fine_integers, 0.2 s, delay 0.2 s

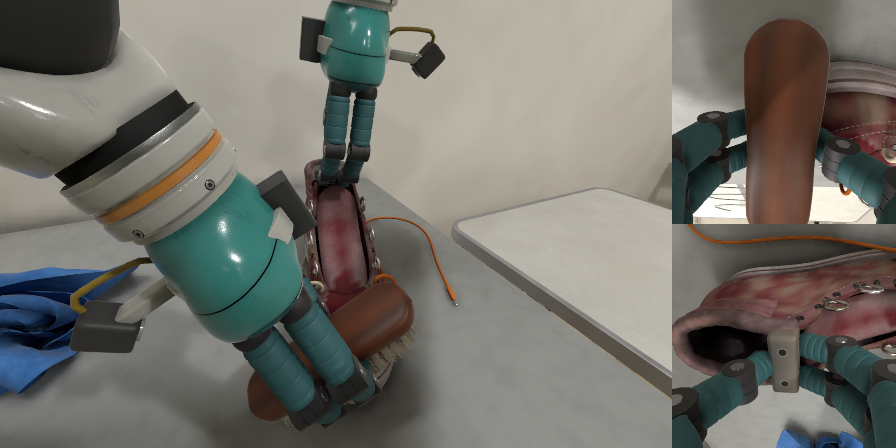R 508 -82 949, 15 13 -98, -99 6 -14, 12, tips 0 -14 145, 12 15 146, -12 15 146. L 333 -46 873, 4 -46 -89, 99 12 -1, 27, tips 0 22 144, 12 -22 146, -12 -22 145. Base. Head -12 30. Camera 196 -19 1060, 85 -18 -50, -21 -98 0
50781,-8206,94890,-20336,21296,-201,1161,0,-1404,14485,1152,1481,14573,-1151,1452,14564,33341,-4614,87304,18257,20630,-4606,2679,0,2155,14437,1152,-2234,14574,-1151,-2234,14501,0,0,0,-2091,5262

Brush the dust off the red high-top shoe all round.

50791,-8209,94884,-20320,21300,-234,0,0,1704,12677,1151,-1003,13357,-1152,-1013,13399,33282,-4199,86896,18256,20649,-4613,1208,0,-808,13037,1151,389,13492,-1152,301,13475,-3,0,0,-2090,5264
